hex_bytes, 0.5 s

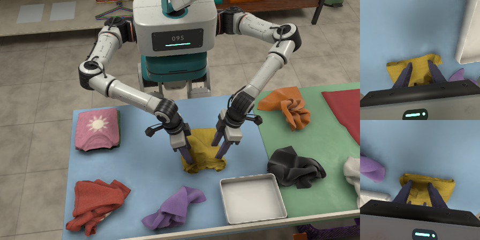R 22 1089 657, 28 96 -4, -10 7 99, 54. L 130 1090 671, -26 96 -10, 14 -7 -99, 53. Base. Camera 1115, -1 80 60, 100 1 0

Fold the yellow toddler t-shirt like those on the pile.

7F97C87ED7FD8088076457FE84480380A8027F6641800800800
